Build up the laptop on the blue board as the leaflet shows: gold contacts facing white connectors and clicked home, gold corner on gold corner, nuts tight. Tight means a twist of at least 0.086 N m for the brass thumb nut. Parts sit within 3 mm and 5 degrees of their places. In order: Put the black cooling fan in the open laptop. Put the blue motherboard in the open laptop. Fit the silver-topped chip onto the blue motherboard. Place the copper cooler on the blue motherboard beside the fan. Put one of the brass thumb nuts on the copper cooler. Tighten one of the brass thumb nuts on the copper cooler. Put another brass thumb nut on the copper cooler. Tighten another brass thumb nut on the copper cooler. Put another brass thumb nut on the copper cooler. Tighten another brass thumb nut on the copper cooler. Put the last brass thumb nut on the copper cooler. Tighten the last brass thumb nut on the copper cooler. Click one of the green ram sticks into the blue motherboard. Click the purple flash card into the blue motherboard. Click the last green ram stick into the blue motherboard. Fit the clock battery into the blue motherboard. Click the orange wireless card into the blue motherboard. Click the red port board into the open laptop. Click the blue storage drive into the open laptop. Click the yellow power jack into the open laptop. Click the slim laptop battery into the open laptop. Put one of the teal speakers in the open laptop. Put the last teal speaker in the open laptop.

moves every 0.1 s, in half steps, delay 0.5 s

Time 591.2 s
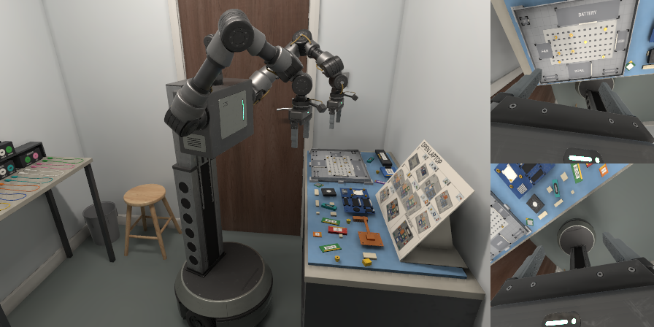C524 R551606529500600500450500413110e495505508 L612622632500600500450500413110e575524675

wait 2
L498496501
L499494503496502500500
L498488505493504499500
L498486510491504500500
L497480511488506499500
L497478511484508499500
L497474511481512499500
L495472512479514500500e468510555
L492470511477516499500e466514559
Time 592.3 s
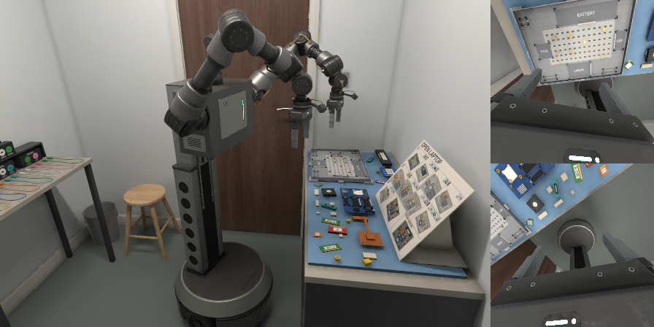C524 R551606529500600500450500413110e495505508 L611621632500600497449497414110e573525679

L488468507471518497500e463522567
L486468503468520494500
L485466501465524494500
L485466497462528493500
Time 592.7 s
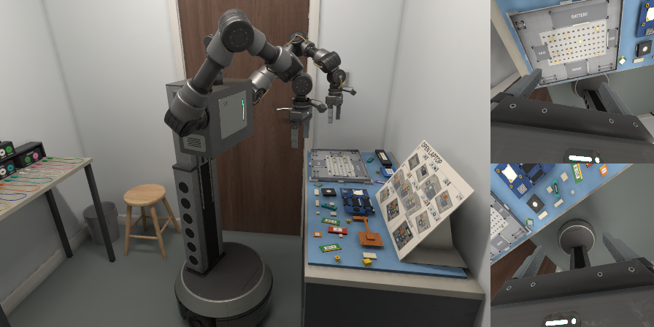C524 R551606529500600500450500413110e495505508 L611616635500599486443488418110e568527689

L484466491460530489500e467560565
L482470487459530486500e470572563
L483474484458530484500e476586558
L488484481457530482500e486598550
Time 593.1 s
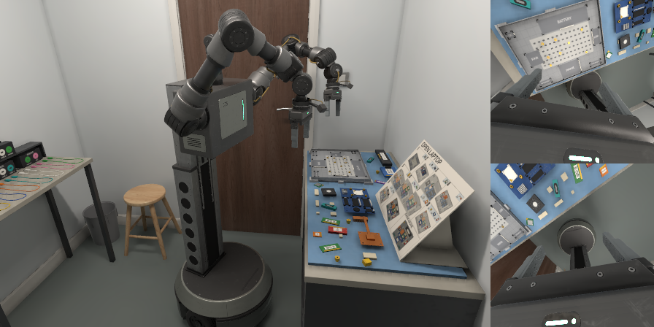C524 R551606529500600500450500413110e495505508 L609611636499595469435476428110e563530700

L492498477458528484500
L499514469459524486500
L504530460461522487500e522626507
L506544443467520488500e534628491
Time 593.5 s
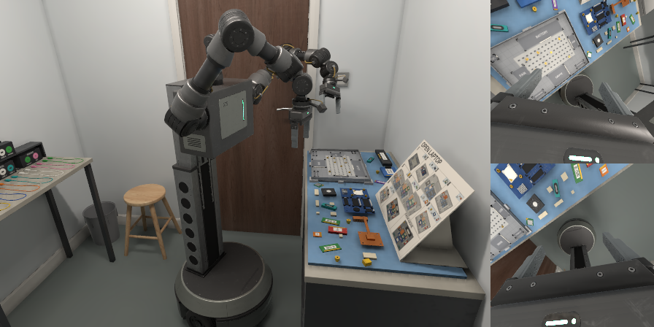C524 R551606529500600500450500413110e495505508 L605603634497581442418464455110e555547716

L504552426470522491500e549620469
L499556403473524492500e559618449
L491552385477528490500e567604430
L481544365481532485500e576586412
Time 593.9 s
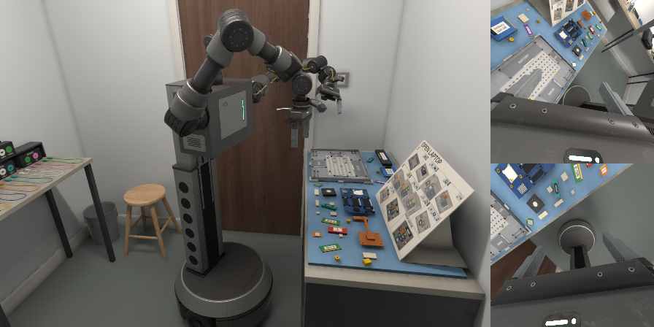C524 R551606529500600500450500413110e495505508 L604604629492562422408465481110e556570722

L469532356483536482500e583566395
L456524349487540480500e584548381
L446514347491544475500e581524371
L437508352494546472500e579500363
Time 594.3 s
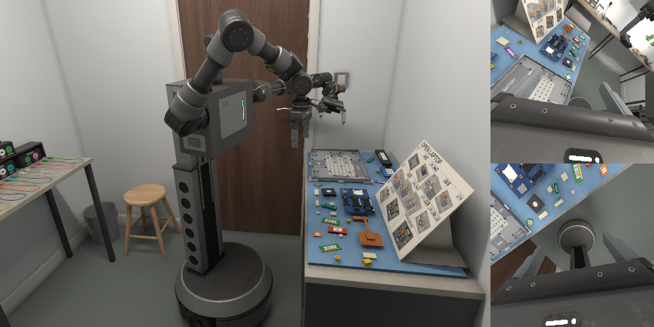C524 R551606529500600500450500413110e495505508 L604614613482545413405469503110e568594712

L430506360498546467500e569480361
L425512372503546462500e559464360
L423518389505548459500e550446360
L428528407510550454500e538434362
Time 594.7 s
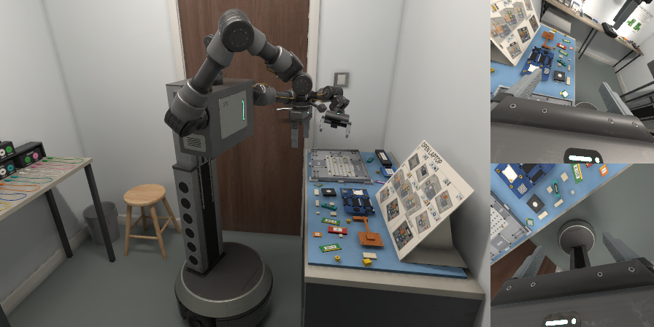C524 R551606529500600500450500413110e495505508 L597621584464539415407483531110e584604689

L442540429515548451500e526424369
L456548451517544450500e515420383
L474552473519540451500e505422398
L492550489519538451500e495422410
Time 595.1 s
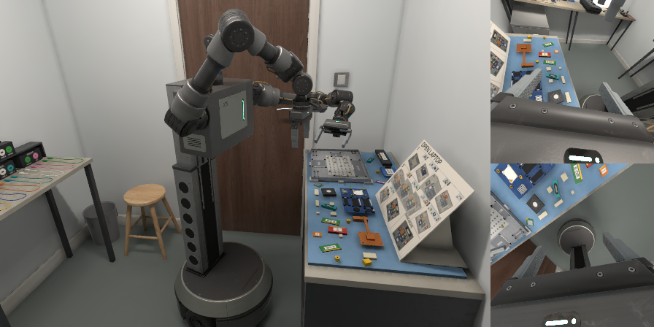C524 R551606529500600500450500413110e495505508 L586622560450547427418501557110e594600668

L506548499522536452500e492424416
L520540508521534455500e485430424
L527530513521530459500e480430432
L533524516521528462500e478436441
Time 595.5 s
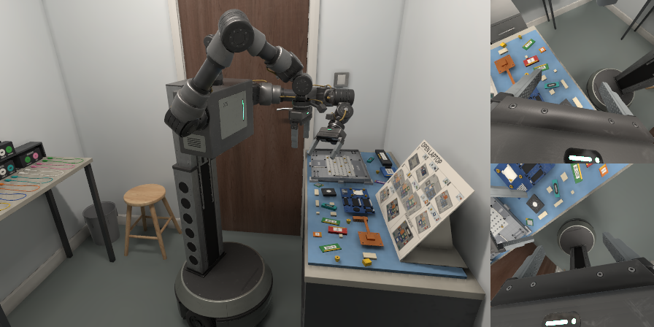C524 R551606529500600500450500413110e495505508 L572631544449572452448519584110e600582637

L539512518519524463500e476442447
L542506519518522466500e477452453
L539502518516518471500e478456462
L535498515515514476500e480464466
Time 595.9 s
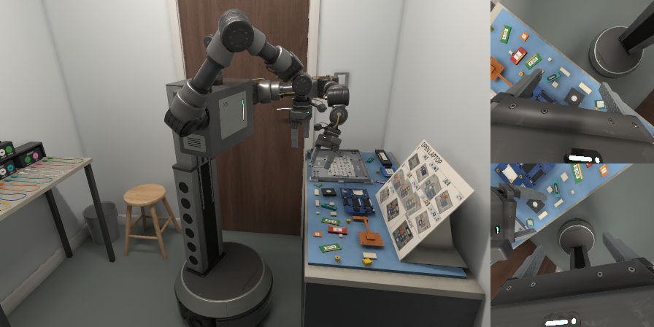C524 R551606529500600500450500413110e495505508 L574640544466591475477518596110e597568622

L531496511512512480500e482470475
L524496510508510485500e487480480
L515498508506506490500e491486487
L509496504e494490494
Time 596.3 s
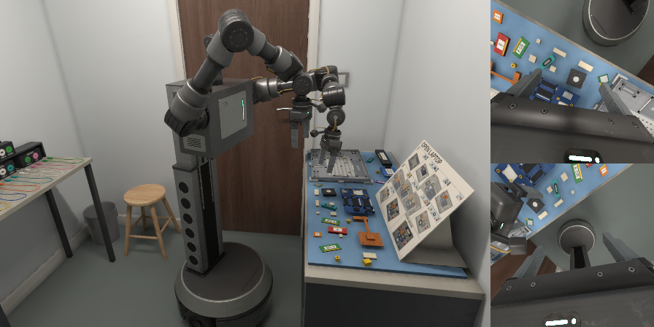C524 R551606529500600500450500413110e495505508 L582643547486599491497508600110e592558612

hold
hold
hold
L498516501500500500461
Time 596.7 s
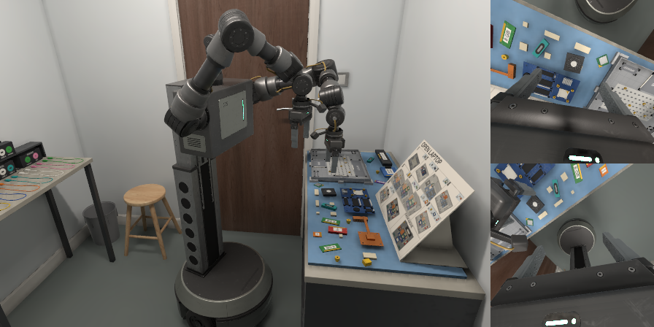C524 R551606529500600500450500413110e495505508 L588642550498600499505501600110e590553608

L498534501
L498558501
L500570500
L500580500
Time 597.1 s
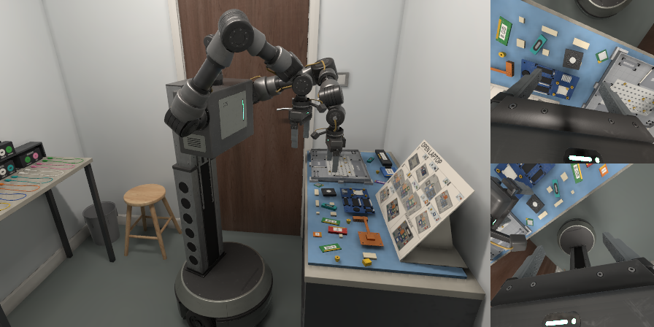C524 R551606529500600500450500413110e495505508 L589642550500600500506500600110e589553608

L500580500501500497500
L499564498
L497546499
L500528500
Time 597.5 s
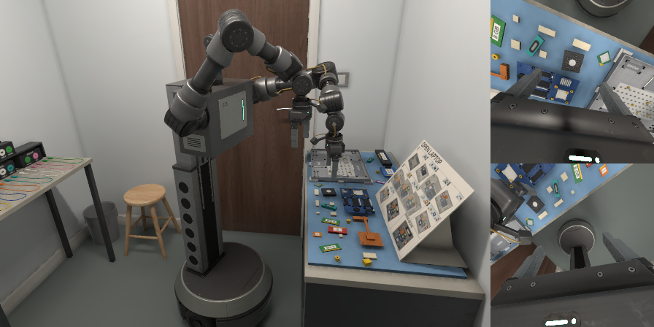C524 R551606529500600500450500413110e495505508 L588652550499600500506500600110e591559607

L498516501
L500506500
hold
hold
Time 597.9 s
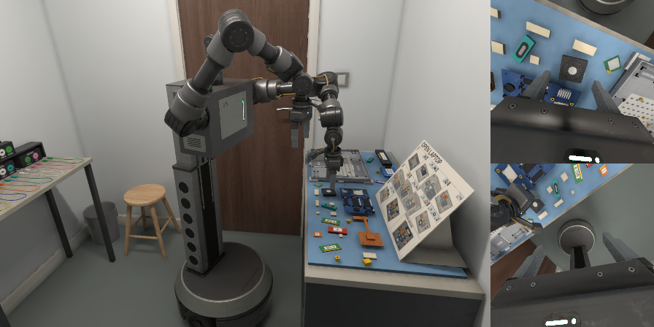C524 R551606529500600500450500413110e495505508 L588665550500600501506499600071e591568604

hold
hold
L498512501
L496526500498500501500
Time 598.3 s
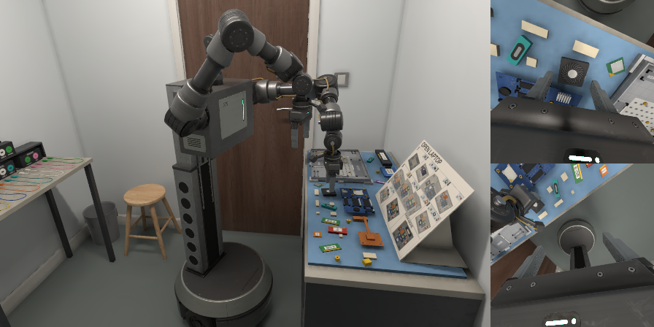C524 R551606529500600500450500413110e495505508 L588667550501600500506500600071e591570604

L496536500
L497536499
L497528499
L498520501
L500510500
hold
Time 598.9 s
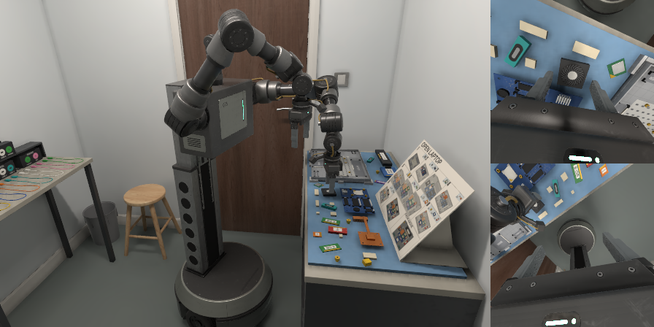C524 R551606529500600500450500413110e495505508 L588669550500600500506500600071e592572604

hold
hold
hold
hold
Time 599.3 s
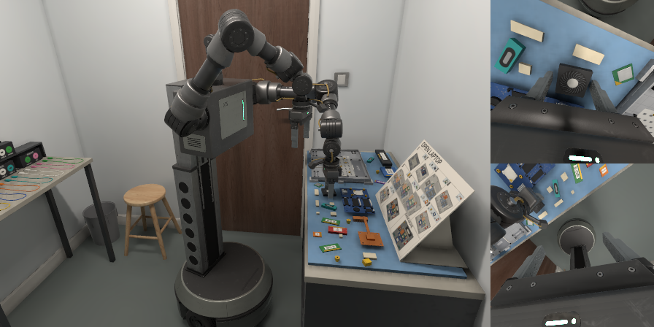C524 R551606529500600500450500413110e495505508 L587675550500600500506500600071e592576604

hold
L500500500500500500481
hold
hold
L498500492498500501500
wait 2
L499500489498500501495
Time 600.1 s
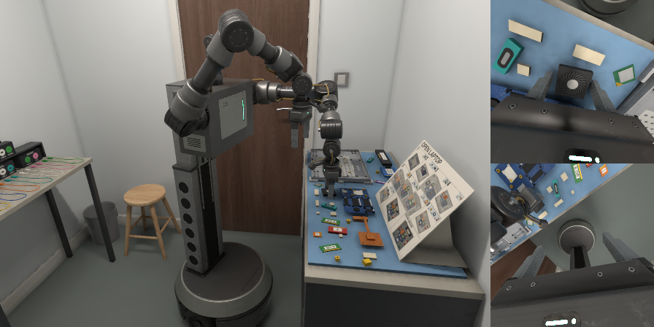C524 R551606529500600500450500413110e495505508 L587676550500600500506500600064e592577604

hold
hold
L499500489
hold
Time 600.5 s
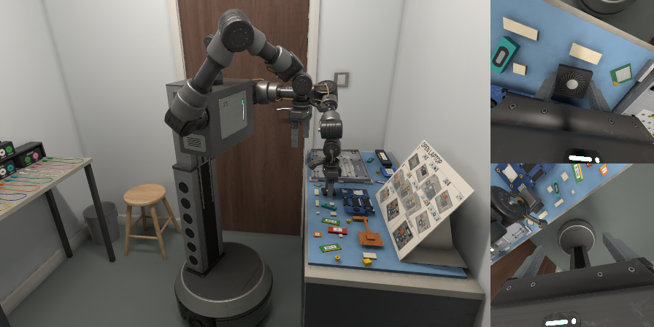C524 R551606529500600500450500413110e495505508 L588676551500600501505499600055e591577604

hold
L497496495e500488500
L499492498500500500500e500486500
L498476501
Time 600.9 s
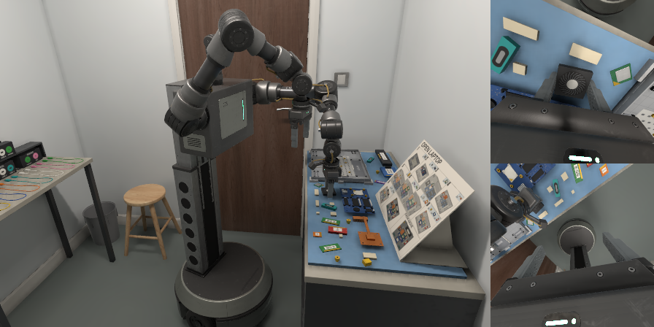C524 R551606529500600500450500413110e495505508 L588676551500600501505499600055e591577603

L499458503502502499500
L507442517499508498500
L511440537500516500500
L523456569500530500500
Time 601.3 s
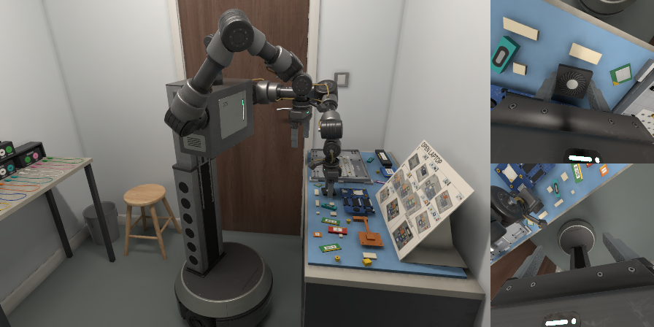C524 R551606529500600500450500413110e495505508 L588676551500600501505499600055e591576603

L532476594500542500500
L538492609500550500500
L539498615501554502500e518476606
L539502615501554502500
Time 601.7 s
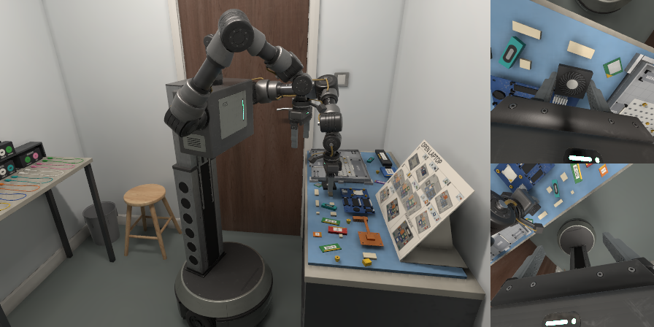C524 R551606529500600500450500413110e495505508 L588666554500600501511499599055e593568608

L539500615500554500500
L539500617500554500500e503500612
L538502618502554499500e498510616
L540502619502556499500e491514616
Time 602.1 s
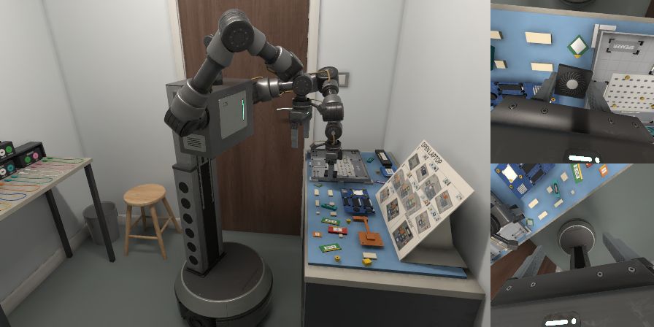C524 R551606529500600500450500413110e495505508 L595663575501600501542499591055e597563627

L539502617500556500500e484520619
L539500615500556500500e478516611
L537500616500554500500e472516605
L539502617502554499500e467518601
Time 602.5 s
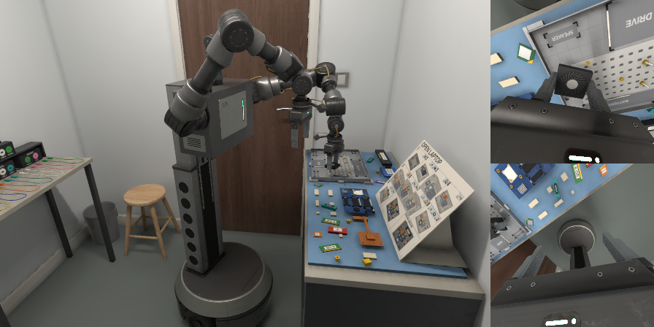C524 R551606529500600500450500413110e495505508 L602663595500600501569499573055e598561644

L539502617502554499500e465520591
L538502614500554500500e463514580
L536502610500552500500e465506566
L532504594500546500500e470512554
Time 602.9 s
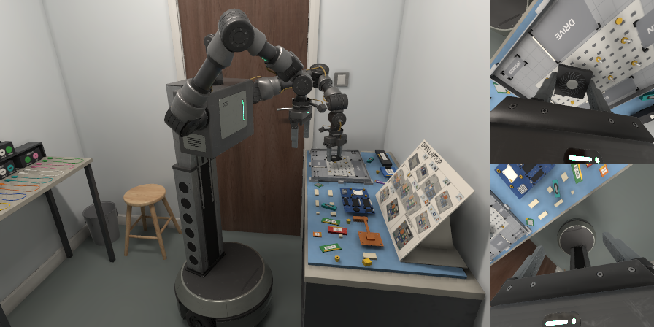C524 R551606529500600500450500413110e495505508 L611663621501600500593499538055e594565672

L527508576502538499500e478520539
L517516550502524499500e486520525
L510524527502514499500
L503522510
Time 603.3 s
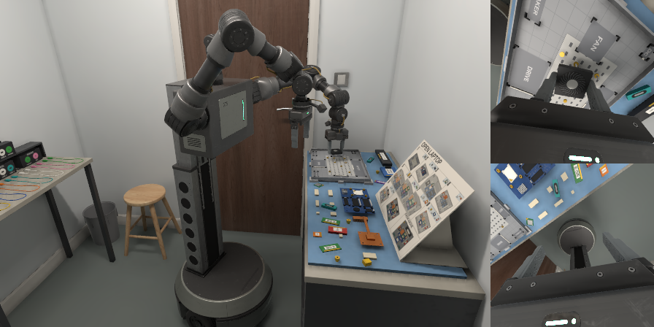C524 R551606529500600500450500413110e495505508 L619664644501600499600499503055e587568689

L499516503
L500508500
hold
hold
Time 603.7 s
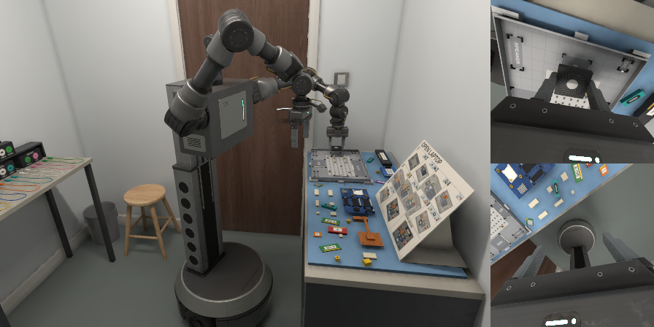C524 R551606529500600500450500413110e495505508 L623667655501600500599499484055e584572695

hold
hold
L499512498
L501524497498500501500
